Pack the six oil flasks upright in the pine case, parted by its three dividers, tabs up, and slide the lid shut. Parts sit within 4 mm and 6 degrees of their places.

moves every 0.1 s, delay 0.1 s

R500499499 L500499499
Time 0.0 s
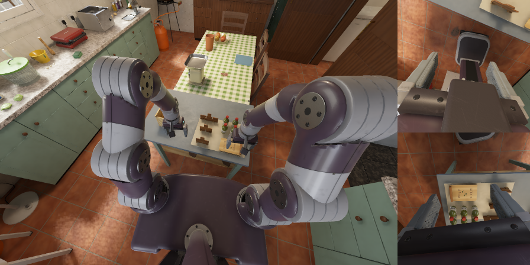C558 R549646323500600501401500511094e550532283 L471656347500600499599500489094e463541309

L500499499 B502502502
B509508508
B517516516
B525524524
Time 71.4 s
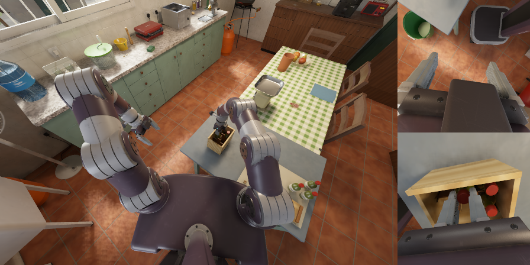C558 R537703380500600500560500580023e542594334 L439661347539591490475500403094e434551315

R500504499
hold
R501499499
hold
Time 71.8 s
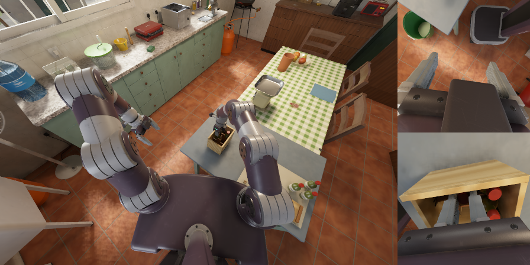C558 R537706380500600500560500580023e542596335 L439661347539591490475500403094e434551315

hold
R501500499500500500510
R501500499500500500509
hold
hold
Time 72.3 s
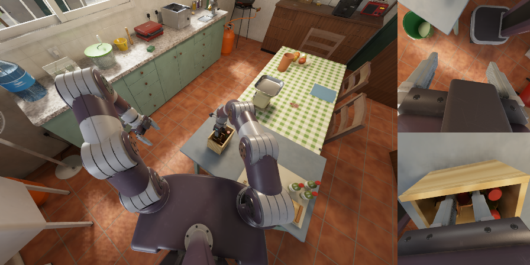C558 R537707380500600500560500580032e542597335 L439661347539591490475500403094e434551315

R501494498
R501487498
R501478498
R503469498
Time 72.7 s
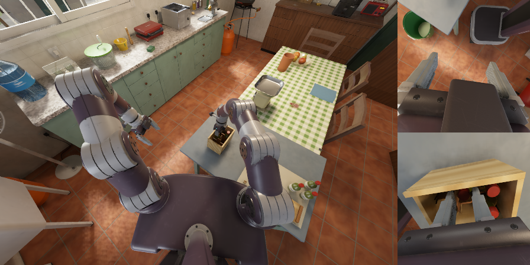C558 R537703380500600500560500580032e542594334 L439661347539591490475500403094e434551315

R509469493
R518478485
R527488478500500500510
R536495472
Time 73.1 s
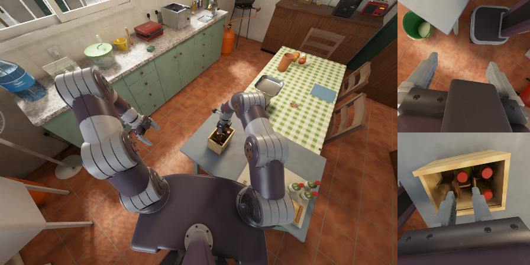C558 R542692375500600500560500580035e545582331 L440661347539591490475500403094e434551315

R542499467e526483495 Le500500500
R544500465
R543500466
R543501465
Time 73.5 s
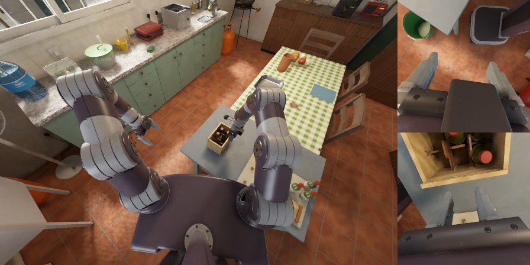C558 R560692362499600501560500580042e555575328 L439661347539591490475500403094e434552315

R543500465
R543500466
R543501466
R543501465
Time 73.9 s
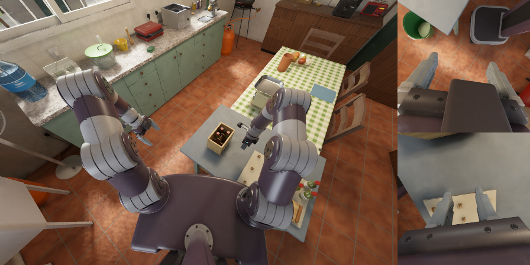C558 R578693347499600501560500580042e569571323 L439661347539591490475500403094e434552316

R543500466
R543500466
R543500466
R543500466
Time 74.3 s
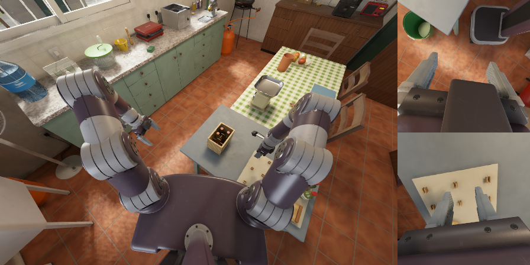C558 R597693332499600501560500580042e584570315 L439661347539591490475500403094e434552316

R543501465
R543501465
R543500466
R543500466
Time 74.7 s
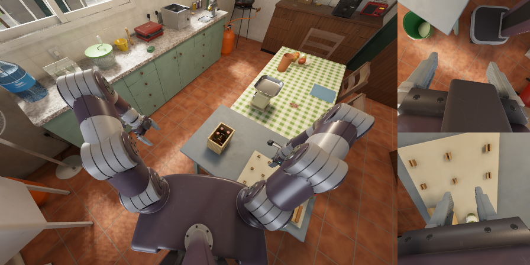C558 R615693318499600501560500580042e597570304 L439661347539591490475500403094e433552316

R543500466
R543501466
R543501466
R543501466
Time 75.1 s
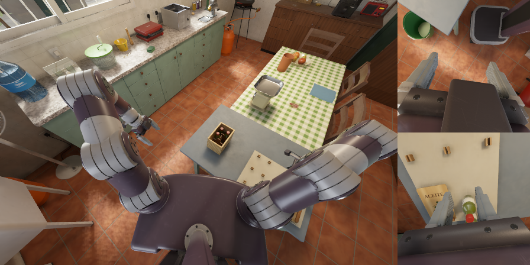C558 R634694303499600500560500580042e609572291 L439661347539591490475500403094e433552316

R540504468500501499500
R535509472
R526513479
R514514489
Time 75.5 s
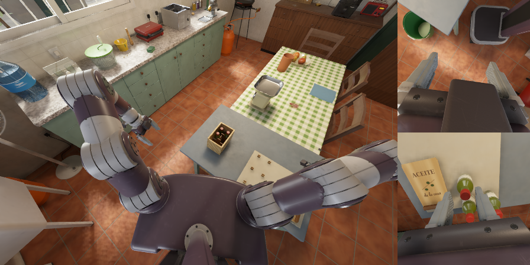C558 R650697290500600501561500579042e617578281 L439661347539591490475500403094e433552316

R505511495
hold
hold
hold
